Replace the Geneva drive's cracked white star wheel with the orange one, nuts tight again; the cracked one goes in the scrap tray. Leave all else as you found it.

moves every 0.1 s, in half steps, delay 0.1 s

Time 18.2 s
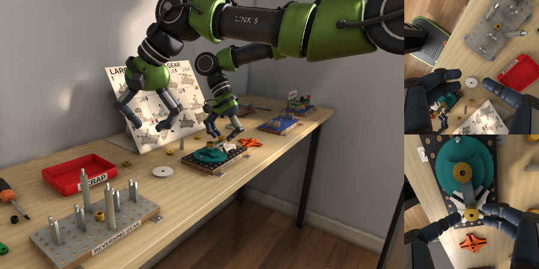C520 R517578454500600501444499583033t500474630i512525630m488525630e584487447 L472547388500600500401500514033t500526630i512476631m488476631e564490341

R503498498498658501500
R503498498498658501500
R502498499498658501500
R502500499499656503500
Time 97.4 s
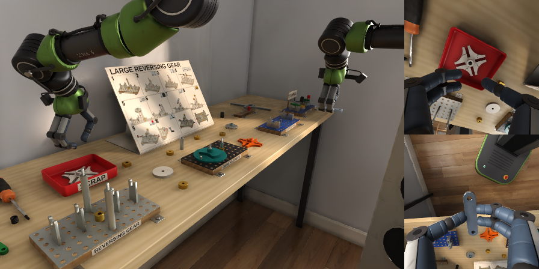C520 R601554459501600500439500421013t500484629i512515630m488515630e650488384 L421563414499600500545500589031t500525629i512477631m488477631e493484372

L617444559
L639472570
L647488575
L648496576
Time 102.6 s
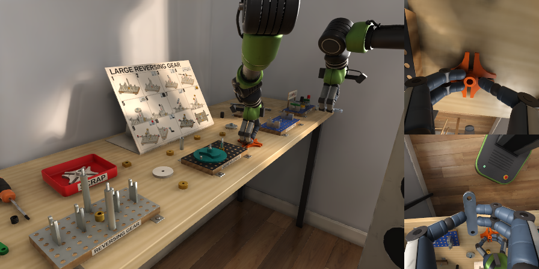C520 R601554459500600500439500421013t500484629i512515630m488514630e650488384 L545590481500600500556500583017t500517629i512484631m488483631e531485396

Lt500495500i500505500m500505500
Lt500500501i500505500m500502500
Lt500499499i500501499m500501499
L501500497t500497498i500502498m500503498
Lt500495497
hold
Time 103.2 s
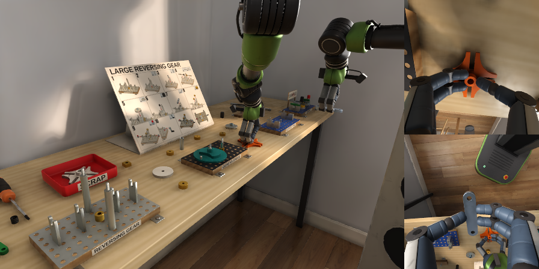C520 R601554459501600500439500421013t500484629i512515630m488514630e650488384 L545590481500600500556500583012t500515629i512486630m488486631e531485396

hold
Li500503499
hold
L499496498
L499494498
L501484497
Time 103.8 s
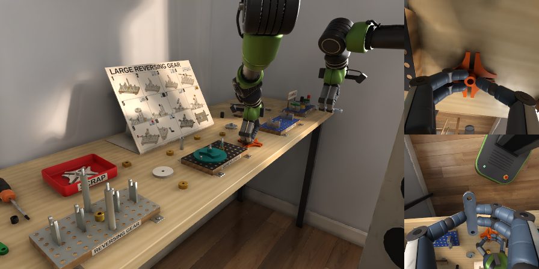C520 R601554459500600500439500421013t500484629i512515630m488514630e650488384 L545590481500600500556500583012t500515629i512486631m488486631e531485395

L501472497
L502456499
L499444498
L499448498
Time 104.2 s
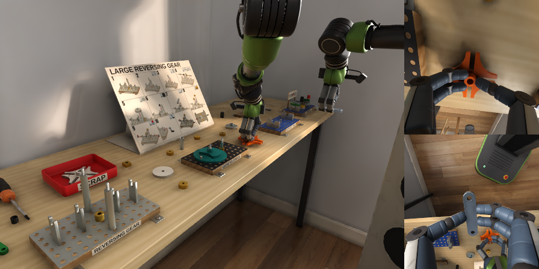C520 R601554459500600500439500421013t500484629i512515630m488514630e650488383 L545585481500600500556500583012t500514629i512486631m488485631e531487391

L499460498
hold
hold
L499496498
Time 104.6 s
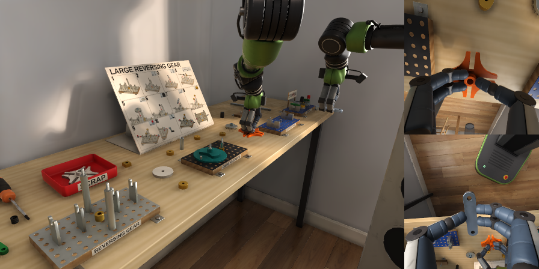C520 R601554459500600500439500421013t500484629i512515630m488514630e650488384 L545579481500600500555500583012t500514629i512486631m488485631e531488388

hold
hold
hold
L501490497501502502500
L501480497
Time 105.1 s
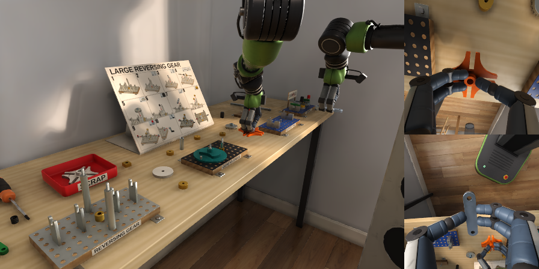C520 R601554459500600500439500421013t500484629i512515630m488514630e650488384 L545579481500600500556500583012t500514629i512486631m488485631e531488388

L501460497501510502500
L500440493500522500500t500497499i500503498m500504498
L499418487500550500500
L498402480500580500500
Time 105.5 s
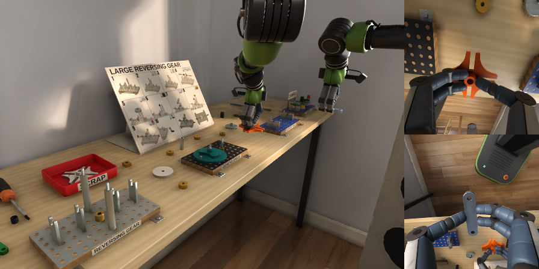C520 R601554459500600500439500421013t500484629i512515630m488514630e650488384 L545572481499600500562500579012t500515629i512486631m488486631e530489384

L496400477500606500500i500504498
L496410477499622498500m500505498
L497438483497624499500t500496498m500505497
L497464488497618499500
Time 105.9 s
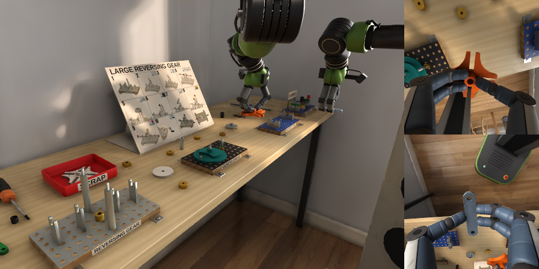C520 R601554459500600500439500421013t500484629i512515630m488514630e650488384 L545557477499600501595501532012t500515629i512486631m488486631e529488387

L500484493497592499500
L501494495499562498500
L501498497499532498500
Lt500497499i500503498m500504498
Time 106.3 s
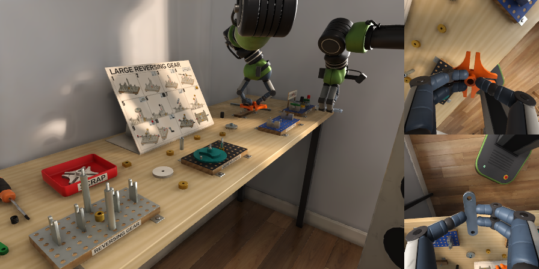C520 R601554459500600500439500421013t500484629i512515630m488514630e650488384 L545554476500600501598500482012t500515629i512486631m488486631e529486394

hold
hold
hold
B500500501
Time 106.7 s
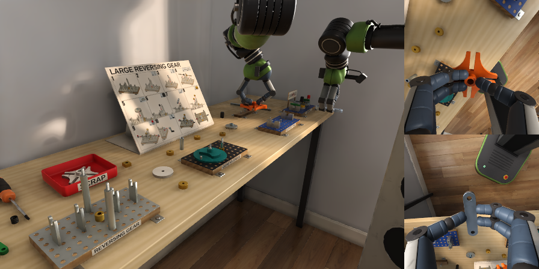C520 R601554459500600500439500421013t500484629i512515630m488514630e650488383 L545554476500600500598500479012t500515629i512486630m488486631e529485394

L501498497 B501498508
B503495521
B506491537
B508488551
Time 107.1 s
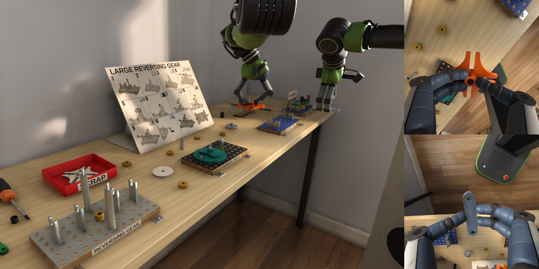C520 R597554461501600500443500418013t500484629i512515630m488514630e650488389 L540554475500600500599500484012t500515629i512486630m488486631e528485393

B510485562
B511483570
B512482575
B512482577
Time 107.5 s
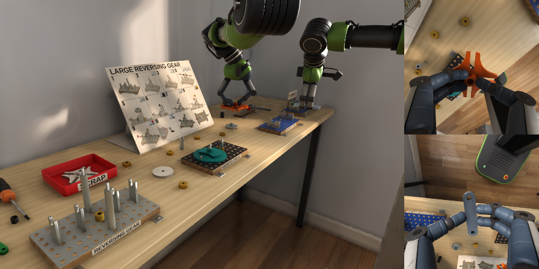C520 R582554468501600500460500408013t500484629i512515630m488514630e648488407 L523554471500600500600500503012t500515629i512486630m488486631e528485388

B512483574
B511485567
B509487557
B507490546
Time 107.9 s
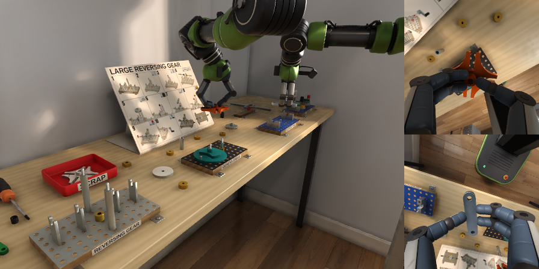C520 R566554472501600500478500402013t500484629i512515630m488514630e642488424 L508554464500600500597500523012t500515629i512486630m488486631e528485382

B505493531
B502496515
hold
hold
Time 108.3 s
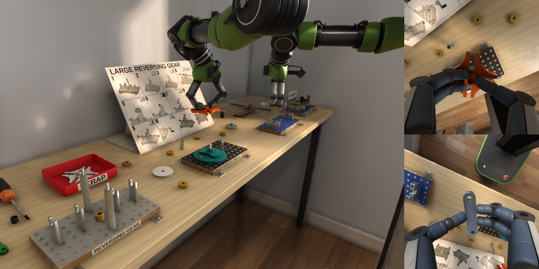C520 R561554472501600500484500401013t500484629i512515630m488514630e640488429 L503554461500600500596500528012t500515629i512486630m488486631e528485381

hold
hold
hold
L512514493
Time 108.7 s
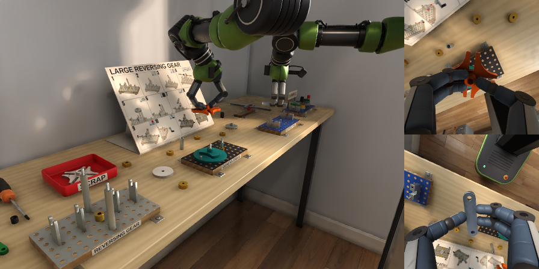C520 R561554472501600500484500401013t500484629i512515630m488514630e640488429 L504554461500600500596500528012t500515629i512486630m488486631e528485381

L529534486499500503500
L555564471498504504500
L571586464499508505500
L570588462500516504500
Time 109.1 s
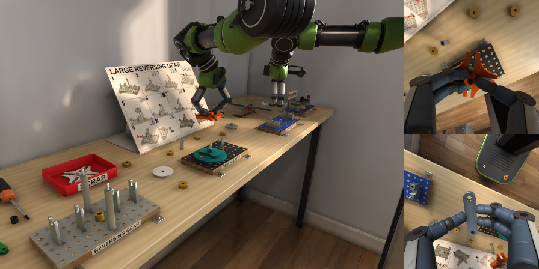C520 R561554472501600500484500401013t500484629i512515630m488514630e640488429 L510562457498600499596502527012t500515629i512486630m488486631e532487378

L557574472500524504500
L534548483501524502500m500504497
L514528492501520502500i500504498m500505497
L503512498i500503498m500504497
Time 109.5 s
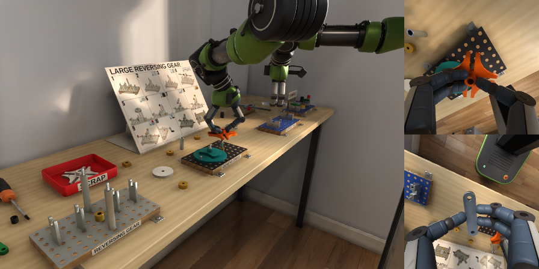C520 R561554472501600500484500401013t500484629i512515630m488514630e640488429 L517573454496600500599504514012t500515629i512486630m488486631e534488377

L502504499500506500500m500504498
Lt500497499
Rt500506497i500496499m500496498 L501500497
hold
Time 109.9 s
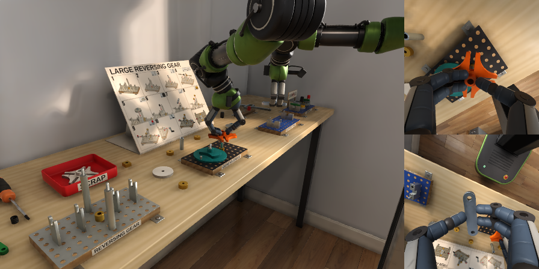C520 R561554472500600500484500401013t500484629i512515630m488514630e640488429 L518573454496600500599504512012t500515629i512486630m488486631e534487377

hold
hold
L502502499
L500506500502498499500
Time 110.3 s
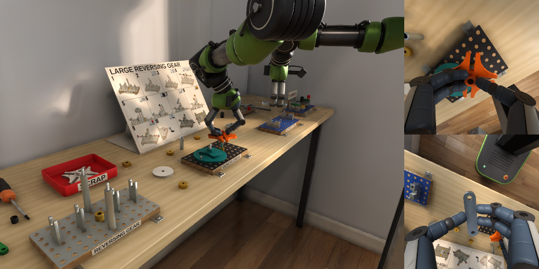C520 R561554472501600500484500401013t500484629i512515631m488515630e640488429 L517574454496600500599504512012t500515629i512486630m488486631e534487378

L501514497501498497500
L499522498
L501522497501500497500
hold
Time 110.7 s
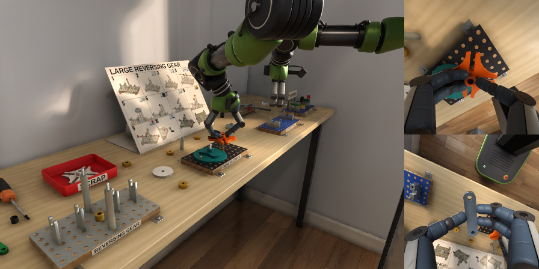C520 R561554472500600500484500401013t500484629i512515631m488515630e640488429 L517577454498600500599502513012t500515629i512486630m488486631e533487379

hold
hold
L501500497
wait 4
L502500499499500498500
L502502499
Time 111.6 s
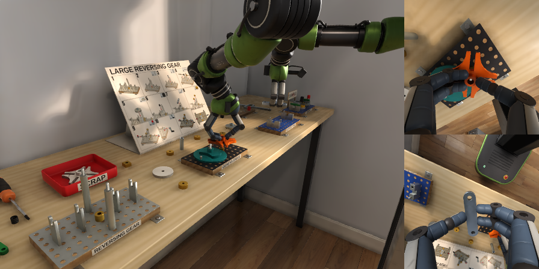C520 R561554472501600500484500401013t500484629i512515631m488515630e640488429 L517578454498600500599502513012t500515629i512486630m488486631e533487379

hold
Ri500495497 L501502497499500498500
L501502497
L502502499
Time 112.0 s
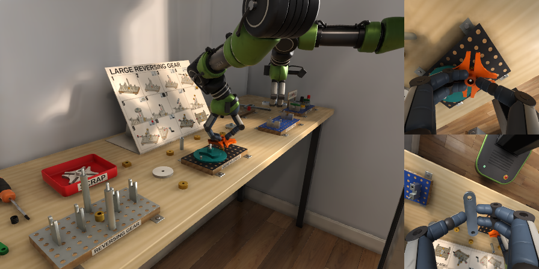C520 R561554472500600500484500401013t500484629i512515631m488515630e640488429 L517578454499600500599501513012t500515629i512486630m488486631e532486380

hold
L500500500
hold
L499500498
L501502497
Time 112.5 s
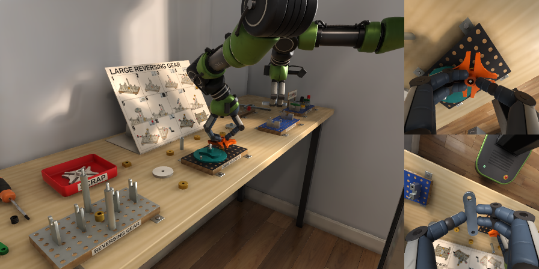C520 R561554472500600500484500401013t500484629i512515630m488515630e640488429 L517579454500600499599501512012t500515629i512486630m488486631e532486381

L501504497
L501506497
L501508497
L501510497
